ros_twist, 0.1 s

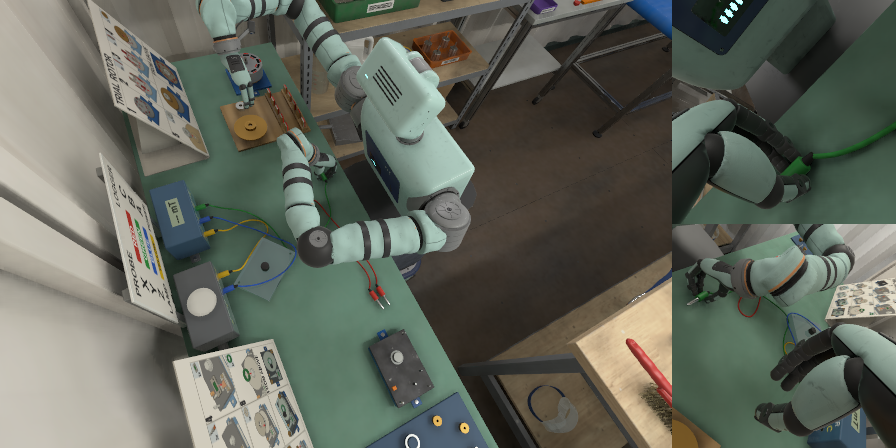R 415 -297 203, 0 0 -100, 0 100 0, 23, tips 13 22 104, 18 57 105, 3 57 105. L 257 -106 12, 0 0 -100, 100 2 0, 11, tips 13 -26 104, 18 -49 105, 3 -50 105. Base. Camera 551 390 859, -27 -35 -90, -90 43 10

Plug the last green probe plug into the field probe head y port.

right_twist: {linear: {x: 0.000, y: 0.000, z: 0.000}, angular: {x: 0.00, y: 0.00, z: 0.00}}
right_gripper: {position: 0.023}
right_thumb: {thumb_x: 0.000, thumb_y: 0.000, thumb_z: 0.000}
right_index: {index_x: 0.000, index_y: 0.000, index_z: 0.000}
right_middle: {middle_x: 0.000, middle_y: 0.000, middle_z: 0.000}
left_twist: {linear: {x: 0.000, y: 0.000, z: 0.000}, angular: {x: 0.00, y: 0.00, z: 0.00}}
left_gripper: {position: 0.000}
left_thumb: {thumb_x: 0.000, thumb_y: -0.032, thumb_z: -0.012}
left_index: {index_x: -0.005, index_y: 0.022, index_z: -0.008}
left_middle: {middle_x: 0.000, middle_y: 0.012, middle_z: -0.008}
cmd_vel: {linear: {x: 0.000, y: 0.000}, angular: {z: 0.00}}
